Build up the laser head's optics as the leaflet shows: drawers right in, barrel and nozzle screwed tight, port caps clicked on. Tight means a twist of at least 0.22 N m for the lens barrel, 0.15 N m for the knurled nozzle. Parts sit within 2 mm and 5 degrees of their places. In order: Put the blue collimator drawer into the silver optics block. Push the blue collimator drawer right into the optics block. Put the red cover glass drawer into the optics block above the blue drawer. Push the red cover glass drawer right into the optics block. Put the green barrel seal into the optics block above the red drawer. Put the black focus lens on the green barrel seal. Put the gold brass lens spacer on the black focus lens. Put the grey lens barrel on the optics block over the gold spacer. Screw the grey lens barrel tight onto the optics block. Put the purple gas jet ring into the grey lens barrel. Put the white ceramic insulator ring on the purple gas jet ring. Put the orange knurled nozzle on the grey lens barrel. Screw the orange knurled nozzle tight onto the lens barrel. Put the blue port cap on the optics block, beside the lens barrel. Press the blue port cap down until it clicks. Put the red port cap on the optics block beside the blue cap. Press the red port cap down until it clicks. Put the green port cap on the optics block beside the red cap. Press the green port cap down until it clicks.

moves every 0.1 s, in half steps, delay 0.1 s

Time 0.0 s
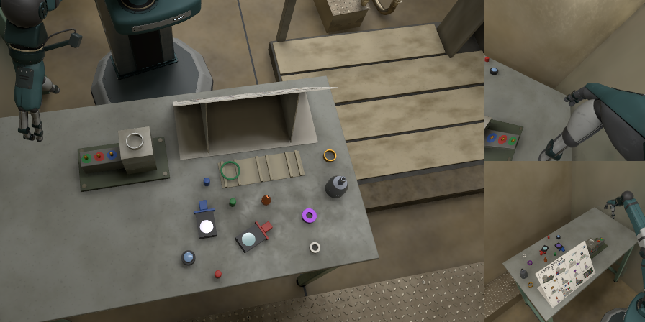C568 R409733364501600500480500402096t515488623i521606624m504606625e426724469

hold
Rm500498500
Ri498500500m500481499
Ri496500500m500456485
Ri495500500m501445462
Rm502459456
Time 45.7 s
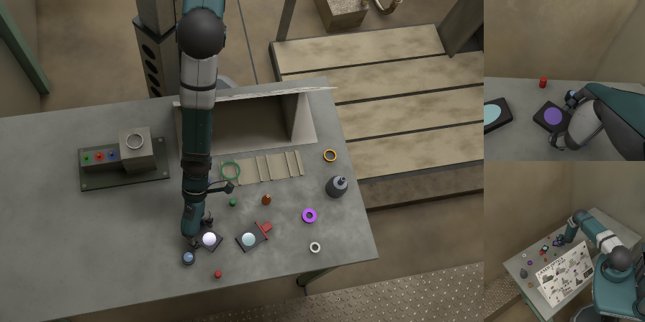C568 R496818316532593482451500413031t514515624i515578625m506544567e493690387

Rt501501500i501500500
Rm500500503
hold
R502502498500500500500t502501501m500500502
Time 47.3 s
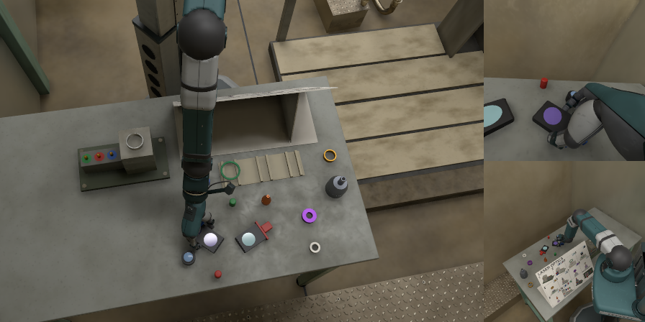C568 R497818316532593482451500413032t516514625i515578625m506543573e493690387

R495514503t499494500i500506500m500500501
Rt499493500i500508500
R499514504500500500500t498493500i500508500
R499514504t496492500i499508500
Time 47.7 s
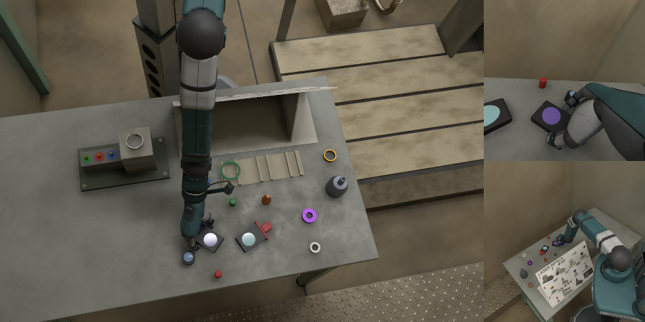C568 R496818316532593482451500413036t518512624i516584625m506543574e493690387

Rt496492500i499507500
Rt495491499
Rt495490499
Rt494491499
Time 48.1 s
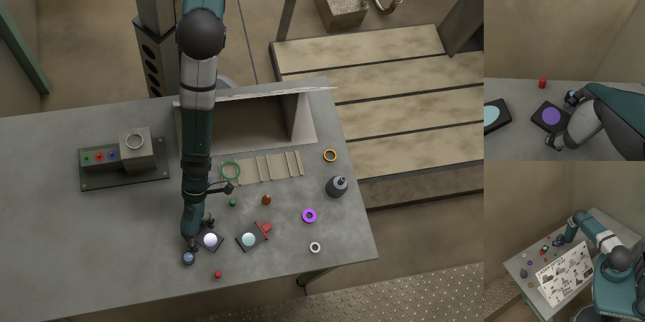C568 R496818316532593481451500413043t517507624i515588625m506543574e493690387

R499506504t494493500
R499488504500498502500i500501500
R498478502500498502500t497498500
R500484500t502511500i501491500m500500499
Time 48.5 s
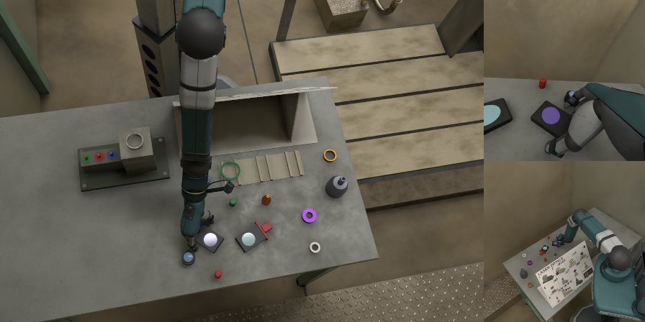C568 R496815316531593482451500413049t512503624i515589625m506543574e493687387

Rt503523499i501481499m500500497
R500500500t502503500i500497500m500500501
Ri499506500
Rt500495500i499505500
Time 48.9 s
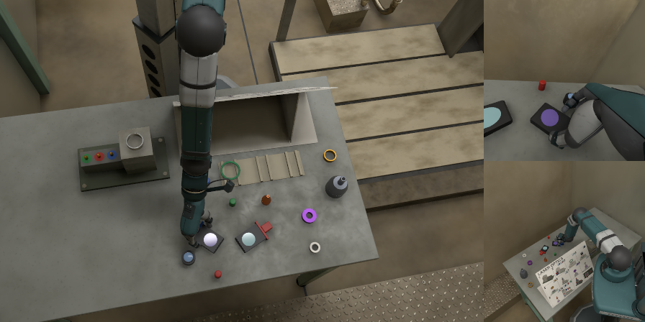C568 R496815317531593482451500413038t515510624i515584625m506543574e493686387

R492488502505486513500
R480474504511464533500
R475488505514456538500
R477518507513460534500
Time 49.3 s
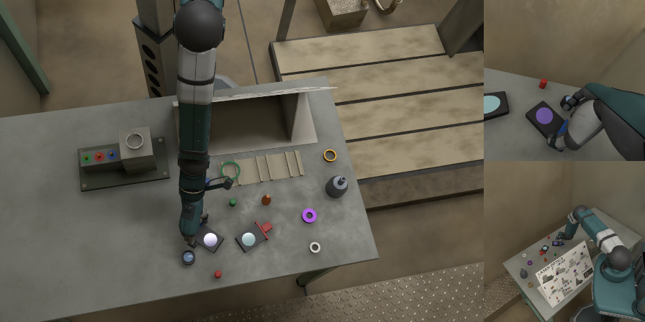C568 R492813318516599493471498404036t515512624i515582625m506543575e491682387

R485534505509472523500
R494534501504488509500
R498522500
R498510502
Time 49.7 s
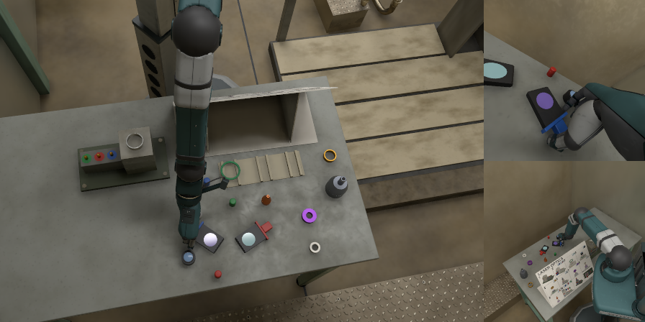C568 R489818318506600499484500401036t515512624i515582625m506543575e491687387

hold
R500512502t500501501i500500501
hold
hold
R500512502
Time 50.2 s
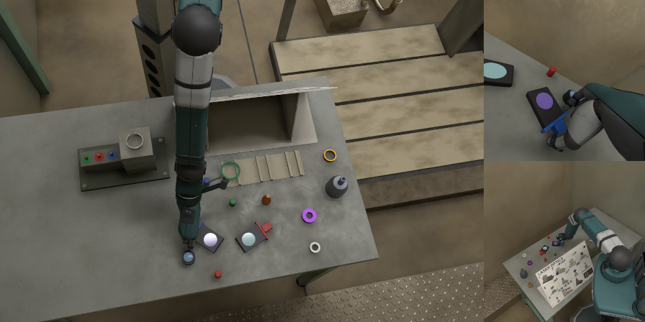C568 R489818318506600498484499401036t515511625i515581626m506543575e491687387

hold
Rt500502500i500498500
Rt500504500i500495500
hold
R504514501502502498500
R508516500501506494500i500494500
R510516500498512490500
R512516500497516486500t502505500i501494500
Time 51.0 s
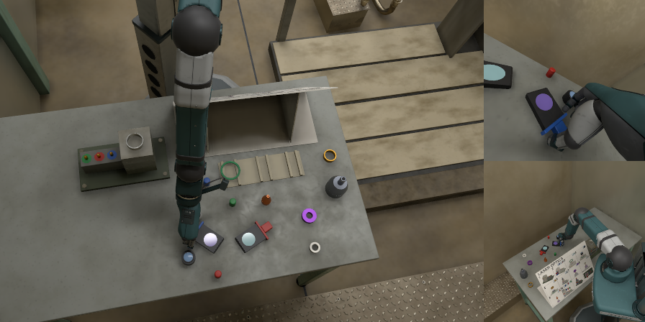C568 R490818318509600497479499402034t511512624i514578626m506543575e491688387

R514516497497518486500
R513516495497518486500t505505500
R511516496495516487500
R510516498496512491500t505505501
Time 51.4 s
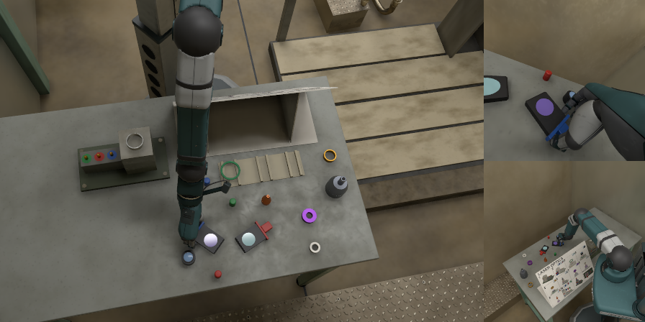C568 R492818317518598495469501405030t510514624i515574626m506543575e492689387

R506516501497508495500t505505501
R504516501497504496500t505505501
Rt505504500i500496499m500500499
R502518500498502498500t506506500i501494499m500500497
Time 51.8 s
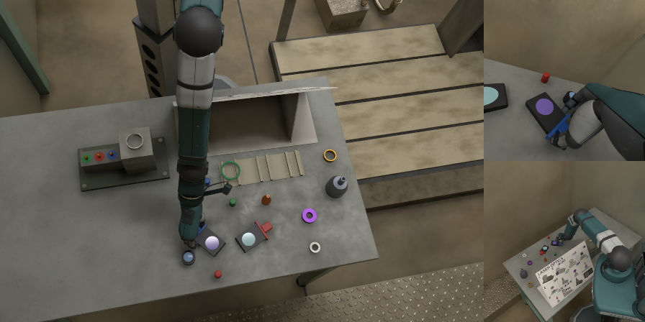C568 R493818316521598493465501406027t510516624i515573626m506543574e492689387

Ri501493499
Rm500500497
Rm500500497
Rt505506500m500500497
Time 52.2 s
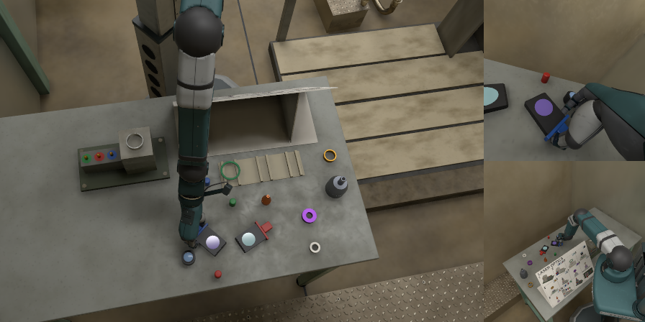C568 R493818316521598493465501406025t510516624i516569625m506543571e492689387

R502502498500500500500t505505500m500500497
Rm500501498
Rt502504500
Rt500505500
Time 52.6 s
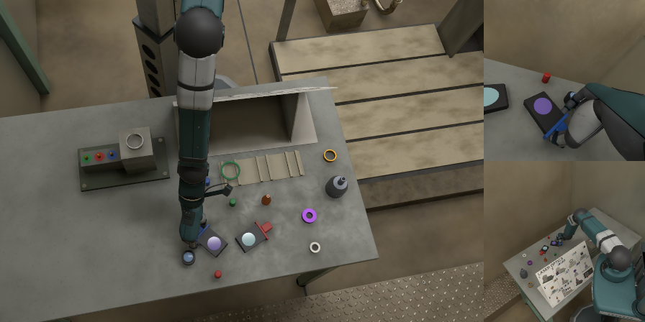C568 R493818316521598494465502406024t514517624i516568625m506544568e492688387

hold
hold
R500500500
hold
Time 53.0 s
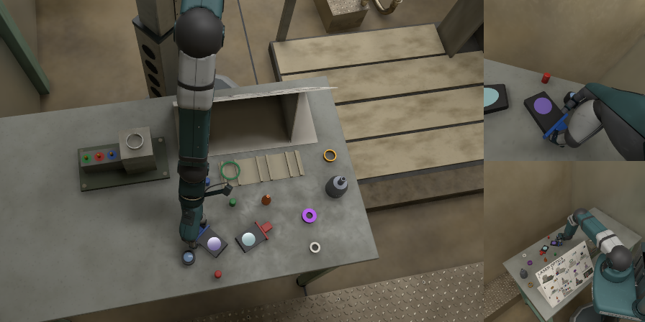C568 R493818316521598494465501406024t514518625i516569625m506544567e492688387

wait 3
R500504500t500502500i500498500
R500512502498502498500t500501500i500499500
R501514504t500498500i500502500
R501516504498500500500t500496500i500505500
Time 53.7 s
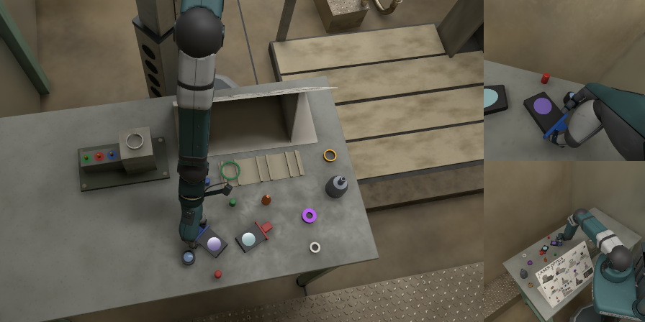C568 R493818316522597492464501407025t514518624i516570625m506544567e492689387

Rt501489500i500513500m500500502
Rt501484500i500516500m500499504
Rt502483500i500512500m500499505
Rt502482499i499507500m500500504
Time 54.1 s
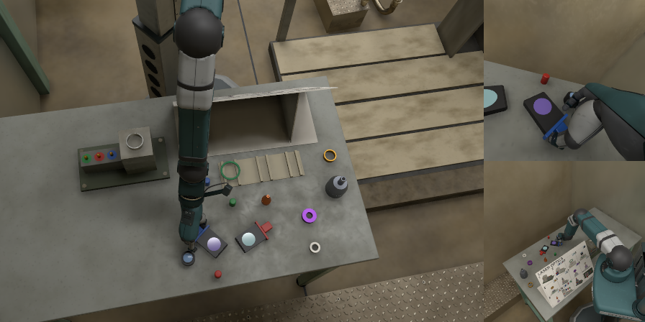C568 R493818316521597492464500407039t515511624i516585625m506543571e492689387

Rt501485499i499502500m500500503
Rt500490499
R499504504t500503500i500497500
R501486504t499516501i500488500m500500498
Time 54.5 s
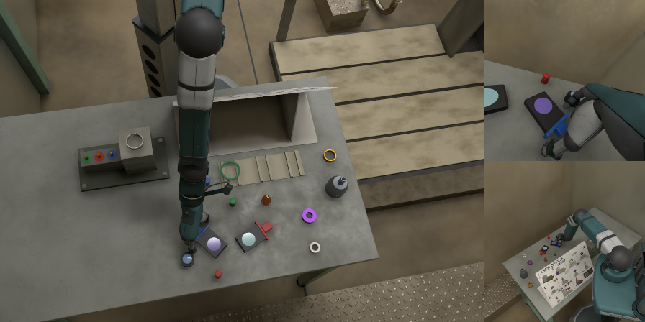C568 R493818316521597491464499407053t516498624i515588625m506543574e492689387

R506472501494514489500t500527500i501477498m500500497
R514464499482534471500t501530498i502476497m500500497
R519486502478542462500t500495500i500511500m500500502
R516518501478538462500m500500502
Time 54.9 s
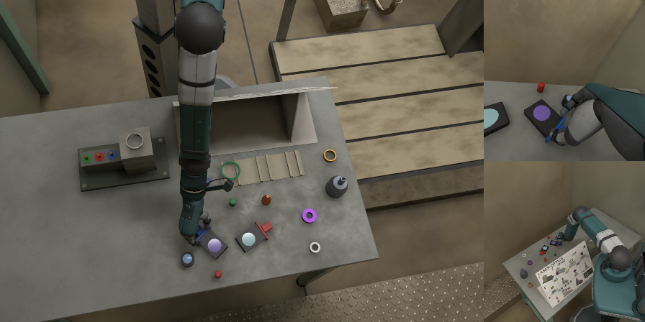C568 R496813316535591476446498416017t516524624i517567624m506543572e493685387

R513538502482528471500m500500503
R506538501491512486500i499507500
R502528502
R500516502500500500500
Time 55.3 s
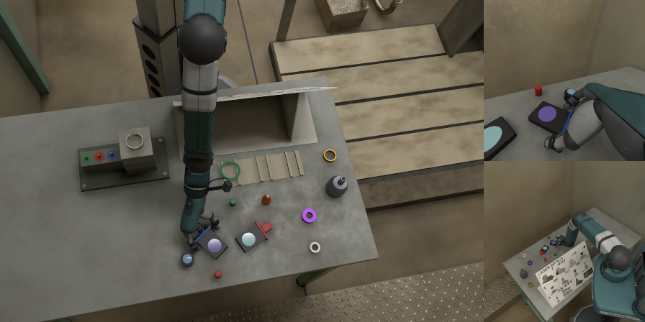C568 R498818315543583463436499423043t517507625i516587625m506543574e493694388

Rt497500500
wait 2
Rt496500500
Rt495500500
hold
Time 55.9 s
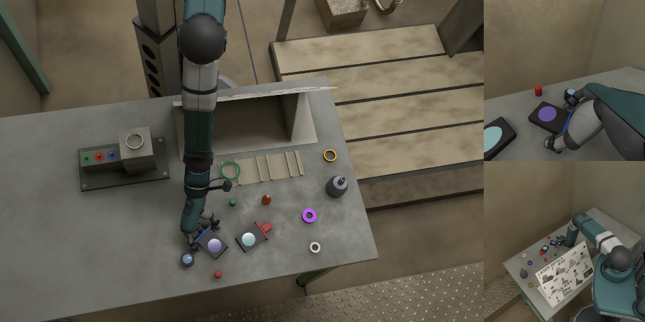C568 R498818315543582463436500423043t517507625i516586625m506543574e493694388

Rt494500500i498501500
R500502498500500500500t494501499
hold
Rt495500499
hold
R500500500500500500500i501500500
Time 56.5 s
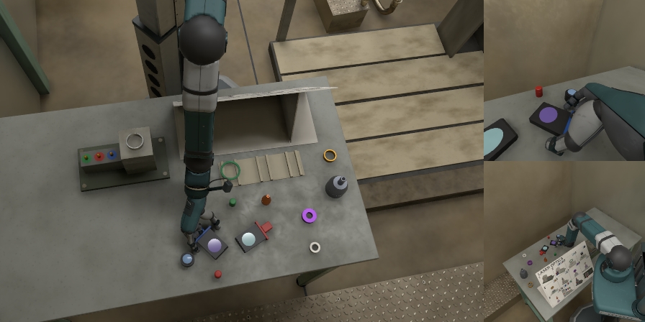C568 R498818315543582463435500424044t514506624i514587625m506543574e493694388

Rt497501500
Rt498501500
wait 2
R498506500t499494500i500506500
R497514505500498502500t499493500
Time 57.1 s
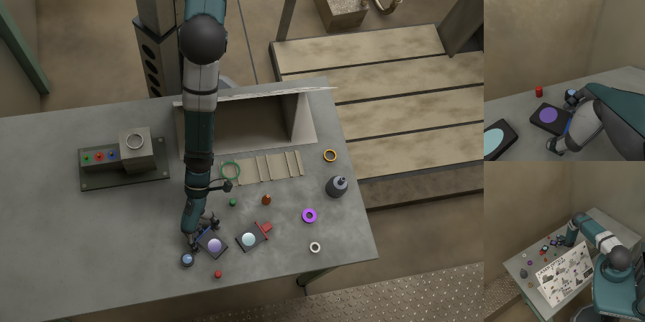C568 R498818315544582463435500424045t513506624i515588626m506543574e493694388

R499516506t499493500
R499516504502498502500t498493500i500501500
Rt497494500
Rt496495500
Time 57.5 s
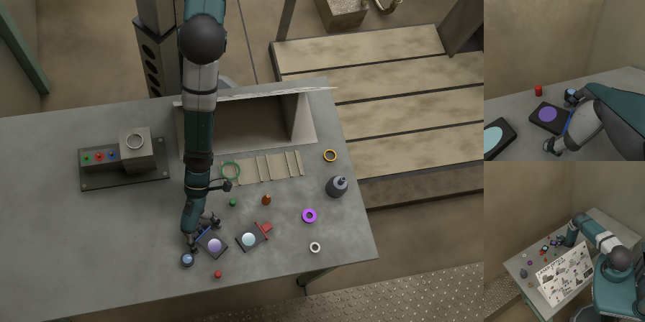C568 R498818315543583463436500423052t517501624i516592626m506543574e493694388

R501502504t495496499
R503484504t494497499
R502474500500500500500t497503500i499497500
Rt501511501i500491500m500500497
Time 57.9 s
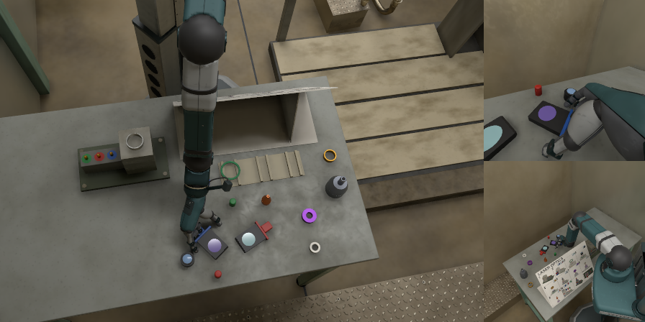C568 R498816315543583464436500423056t513497624i515593626m506543574e493691387

Rt503516501i501486500
Rt502500500i500504500m500500501
Rm500500502
hold
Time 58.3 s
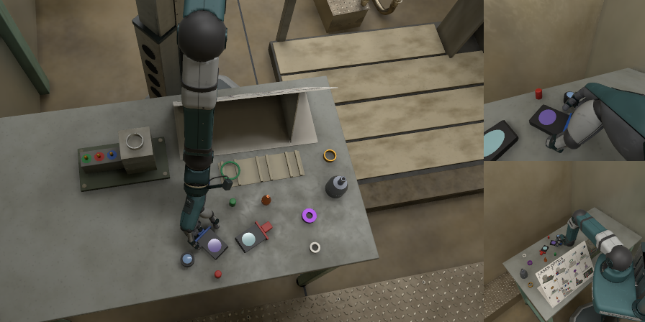C568 R498815315543583464436500423047t515504625i515590626m506543574e493690387

Rt500502500i500498500
R505504495492506491500i500497500
R510512490487512484500
R507524493489508488500i500497500
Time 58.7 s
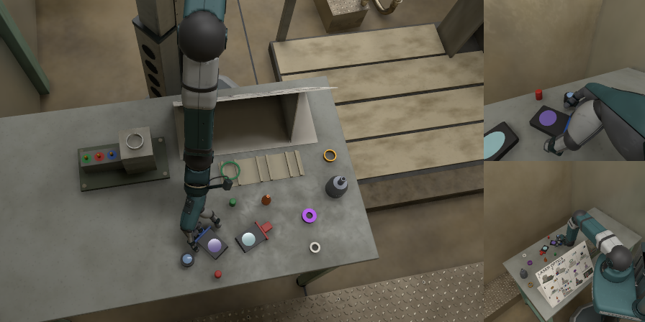C568 R499816314545579459433500425046t515505625i515589626m506543574e494694388

R502530498t500502500i500498500
R498522502t500511500i500489500m500500498
R499516504502500500500t498503500i500498500m500501500
Rt498512500i500488500m500500498
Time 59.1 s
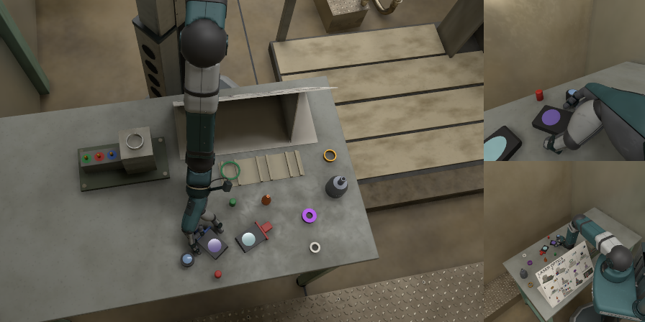C568 R500818313547576455431499427042t518508625i516587626m506543573e494698388

Rt498520498i500478498m500500497
Rt498518498i500481498
Rt497512498m500500497
Rt496504499i498493499m500500497
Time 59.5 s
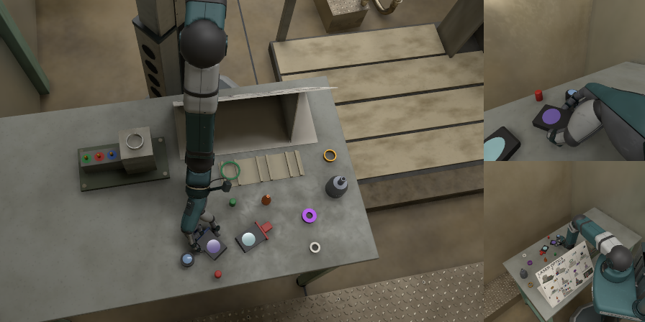C568 R499819313547576455431499427028t519518624i517579625m506544570e494698388

Rt496497500i498500500m500500497
Rt496499500i498498500m500500499
Rt497503500i499494500m500500501
R503516504t497509499i499489499m500501500
Rt498512498i500486498m500501498
Rt497511498i499487498m500500497
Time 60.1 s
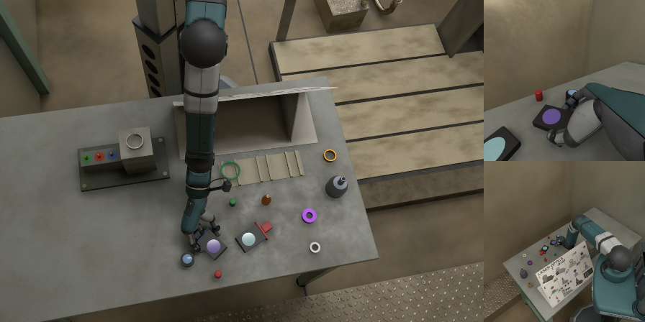C568 R499819313547576454431499427029t519518624i517579626m506545567e494698388

Rm500500497
Rt497509499i499489499m500500497
Rt497508499i499490499
Rt497506499i499491499m500501498
R503514505t497507499i499490499
R501498506t498513498i500485498m500500501
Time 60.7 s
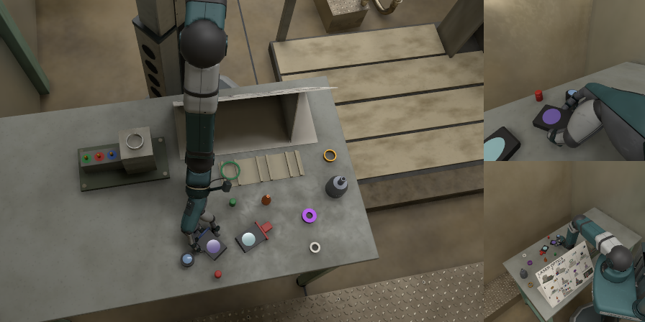C568 R499819313547576455431499427029t518518624i517579626m506545563e494698388

R499476506t498515498i500483497m500500501
R495442505502502500500i501483497
R489414508t501516497m500500499
R479398518500504500500
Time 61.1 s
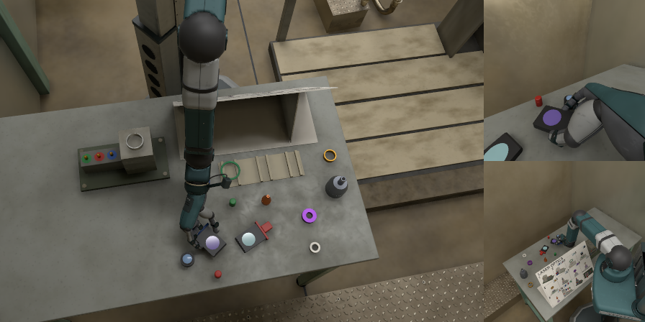C568 R498808315546576455431500428028t516518624i516577625m506545564e493686387

R469388527500506500500
R460388535500508500500
R451390542500510500500
R445398552502512500500
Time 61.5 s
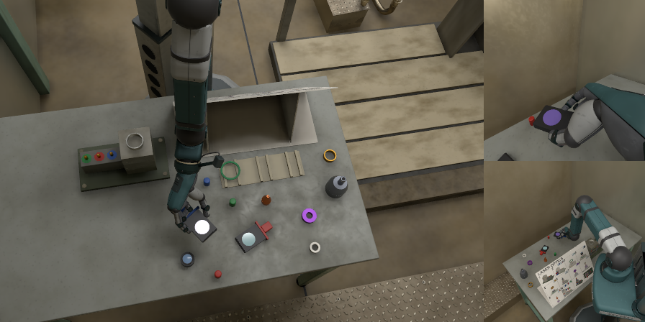C568 R489784322543576452426499433028t516518624i516577625m506545563e488661391

R440406559502512500500
R434416568500514500500
R432426579500516500500t503516497i501484497
R430440590500518500500
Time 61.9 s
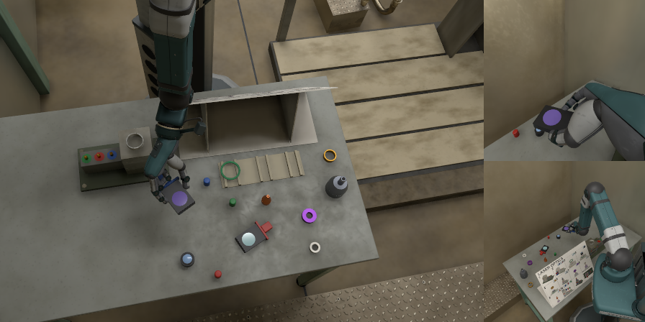C568 R475765337538576448419500441028t516518624i516577625m506545563e481641401

R432452595500520500500
R433468603500522502500
R436482609500522502500
R444500615500524502500
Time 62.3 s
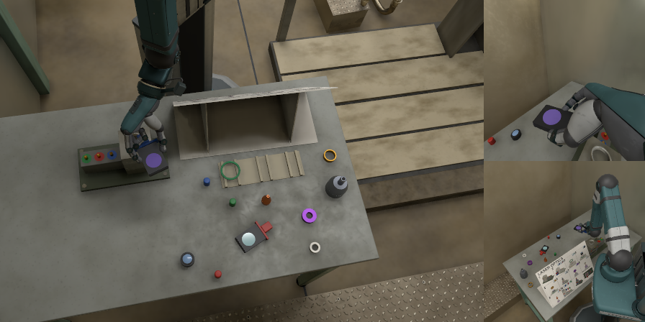C568 R459757362527576441410499457028t518518624i515577625m506545563e472632410

R450516618500524500500
R458536617500524500500
R467554611500524502500
R476572603500522502500
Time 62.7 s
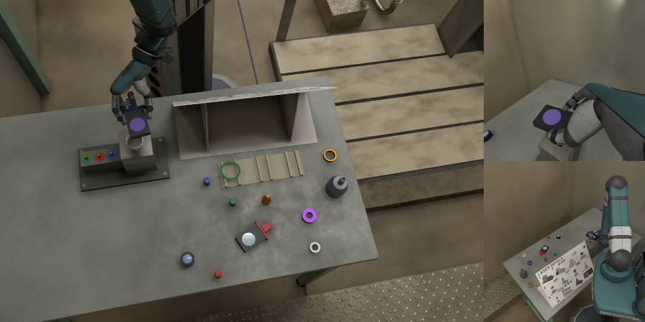C568 R450766386516576437404499473028t518518624i515577625m506545563e458641411

R483586595500520502500
R488598582500518502500t500516497
R491606569500516500500
R494606552500512500500
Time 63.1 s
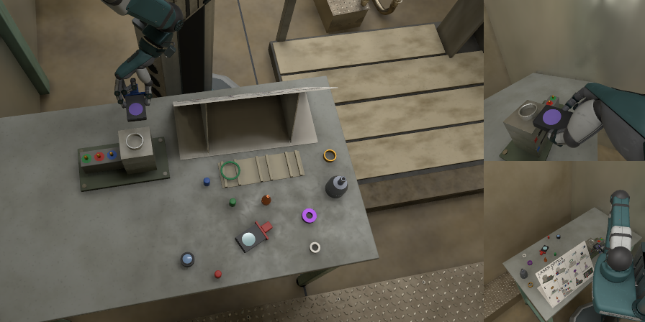C568 R448788402508576436401498486028t517518624i515577625m506545563e443671409

R495600534500508500500
R491586508
R487564486
R489538476502496502500
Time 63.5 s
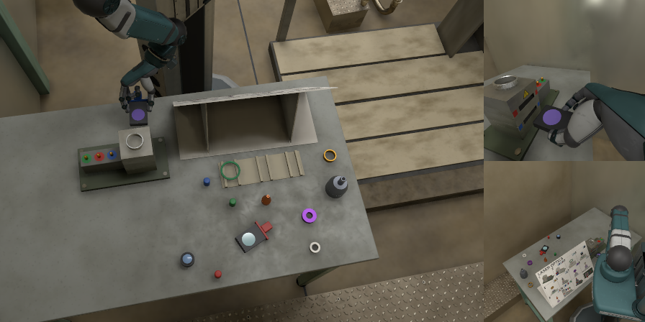C568 R446804403506576435401498488028t517518624i515577625m506545563e440691410

R491516475502496502500
R495506485500498500500
hold
hold
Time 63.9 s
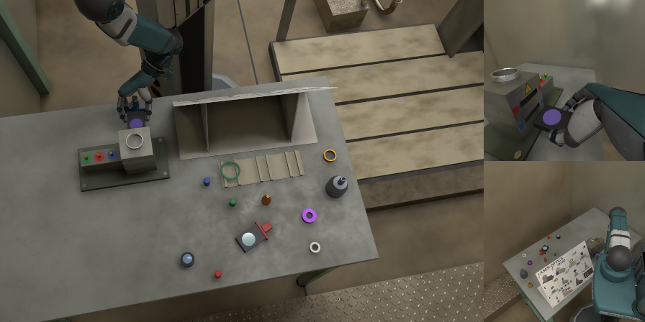C568 R445807399507576436401497486028t517518624i515577625m506545563e442692409

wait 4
R500498498
R499498494500498500500
R500498492
R500498490500498500500
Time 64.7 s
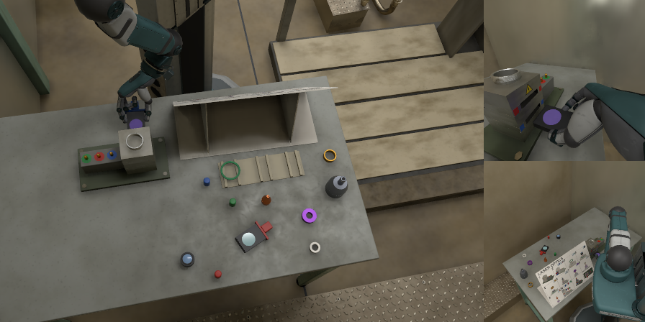C568 R445807398508576436401497485028t517518624i515577625m506545563e442691408

R500498490500498500500
R502498489500498500500
R502498491500498500500
R500500492500498500500
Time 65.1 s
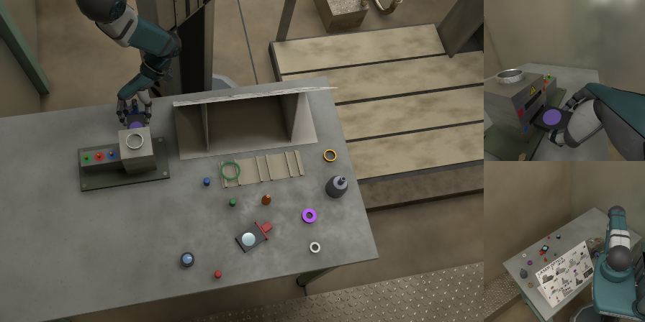C568 R445807396509576436401498483028t517518624i515577625m506545563e443690407

R500500492
R501500494500498500500
R501500494
R501498494500498500500
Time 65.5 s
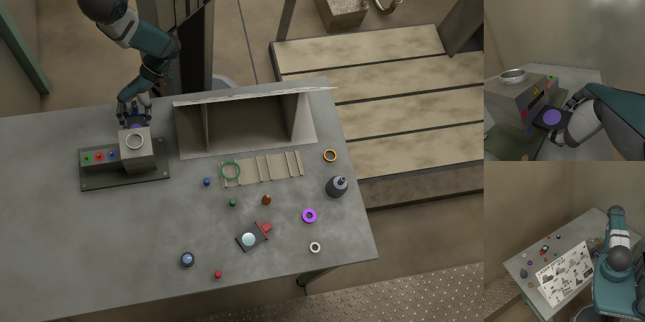C568 R445807395510576436402498482028t517518624i515577625m506545563e444690407

R501498494
R500500492500498500500
R500500490500498500500
R502498489500498500500
